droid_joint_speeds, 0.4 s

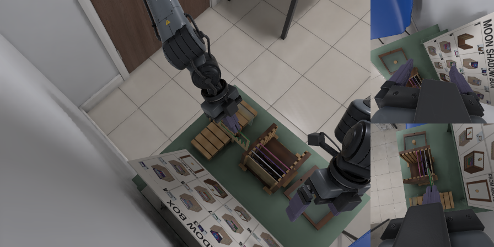R joints 64 20 -90 93 -52 -12 62, 421 85 227, 0 51 -86, 100 0 0, 2. L joints 4 12 4 125 25 -104 32, 476 362 351, 44 12 -89, 78 -55 31, 94. Torso joints 658. Base. Camera 668 272 1039, -18 -33 -93, -73 68 -10

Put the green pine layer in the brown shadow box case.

[-0.06, -0.49, -0.07, -0.12, 0.01, -0.27, 0.27, 1.00, 0.00, 0.00, 0.00, 0.00, 0.00, 0.00, 0.00, 0.00, 0.000, 0.000, 0.000, 0.000]
